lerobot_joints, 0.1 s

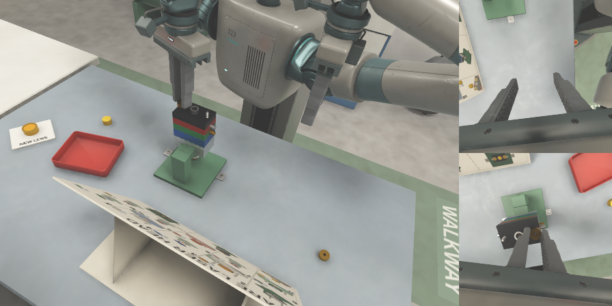R joints 139 7 -107 105 -44 73 86, 429 64 1070, 1 0 -100, -6 -100 0, 22. L joints 149 66 -96 136 -38 105 3, 281 316 1118, 0 0 -100, -96 -29 0, 72. Torso joints 578. Camera 791 497 1495, -54 -41 -73, -68 73 9
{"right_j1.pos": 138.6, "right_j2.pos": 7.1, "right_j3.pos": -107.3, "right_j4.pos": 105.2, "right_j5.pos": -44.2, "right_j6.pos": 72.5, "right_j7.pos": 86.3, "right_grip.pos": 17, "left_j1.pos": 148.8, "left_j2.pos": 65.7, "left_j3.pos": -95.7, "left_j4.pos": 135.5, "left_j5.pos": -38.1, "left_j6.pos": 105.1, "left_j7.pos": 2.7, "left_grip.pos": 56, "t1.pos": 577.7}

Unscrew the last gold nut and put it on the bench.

{"right_j1.pos": 131.5, "right_j2.pos": 8.6, "right_j3.pos": -99.2, "right_j4.pos": 104.8, "right_j5.pos": -50.4, "right_j6.pos": 79.3, "right_j7.pos": 55.6, "right_grip.pos": 0, "left_j1.pos": 148.8, "left_j2.pos": 65.7, "left_j3.pos": -95.7, "left_j4.pos": 135.6, "left_j5.pos": -38.0, "left_j6.pos": 105.1, "left_j7.pos": 2.7, "left_grip.pos": 56, "t1.pos": 578.0}
